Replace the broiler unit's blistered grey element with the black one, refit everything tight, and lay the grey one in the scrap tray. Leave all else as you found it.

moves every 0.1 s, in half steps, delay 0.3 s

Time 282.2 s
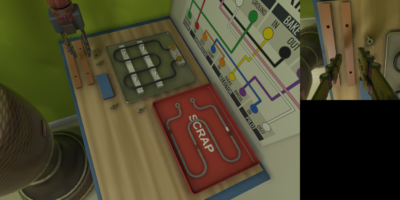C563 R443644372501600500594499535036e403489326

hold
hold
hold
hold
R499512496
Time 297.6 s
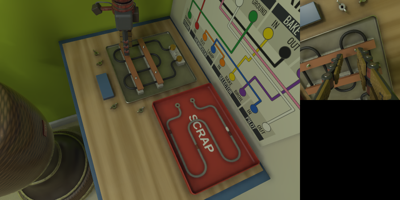C563 R483639377500600500474500596031e422496330

R440496508499404502500
R440498508499406502500
R439502510500406500500
R442512509500408500500
R446522509499412502500
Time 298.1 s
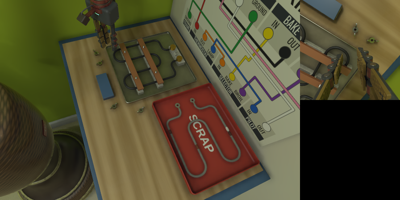C563 R469639379500600499412501548031e415493330

R462528506499430502500
R480530502502454501500
R494524498502476501500
R499510496500490500500
hold
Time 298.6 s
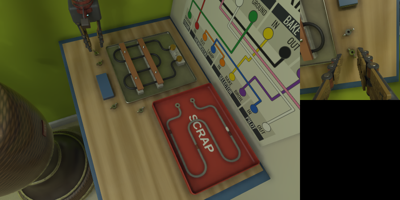C563 R454645383500600499406500466031e410494334

hold
hold
hold
hold
R497502497502482501500
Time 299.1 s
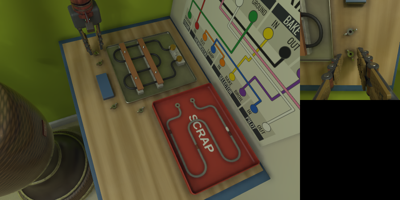C563 R454647382500600499409500459031e411495334

R495508496502464501500
R497516497500472500500
R498524499
R498526499
R499520497500500500478
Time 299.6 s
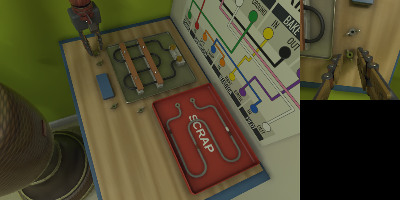C563 R454649382500600500416500445031e411495335

R499512497
hold
R497500497
hold
hold
